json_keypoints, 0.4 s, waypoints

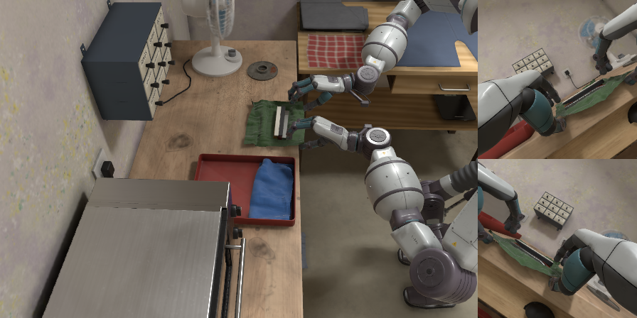R 632 -213 846, 75 16 -65, 63 14 76, 42, tips 22 27 153, 30 89 154, 6 89 154. L 635 -30 847, 75 -15 -65, -64 13 -76, 42, tips 22 -27 153, 30 -90 154, 6 -89 154. Base. Camera 700 984 1855, 9 -67 -74, -100 -9 -4
{"right": {"points": [542.5, -232.5, 923.3, 612.5, -217.8, 822.1, 651.6, -209.1, 869.3], "thumb": [21.6, 26.7, 152.8], "index": [30.2, 88.9, 154.2], "middle": [5.8, 88.9, 154.4]}, "left": {"points": [545.2, -12.0, 924.5, 615.0, -25.6, 822.9, 654.5, -33.8, 870.2], "thumb": [21.5, -27.0, 152.9], "index": [29.8, -89.7, 154.2], "middle": [5.8, -89.5, 154.1]}, "base": [0.0, 0.0, 0.000]}

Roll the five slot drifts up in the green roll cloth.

{"right": {"points": [539.7, -233.5, 922.5, 613.6, -218.0, 826.1, 644.8, -211.1, 863.8], "thumb": [21.7, 32.3, 152.8], "index": [30.2, 82.8, 154.2], "middle": [5.8, 80.4, 154.4]}, "left": {"points": [541.7, -11.8, 922.1, 615.4, -26.4, 825.2, 647.4, -33.2, 863.8], "thumb": [21.6, -32.7, 152.9], "index": [29.8, -83.5, 154.2], "middle": [5.8, -82.8, 154.1]}, "base": [-0.1, 0.0, 0.000]}
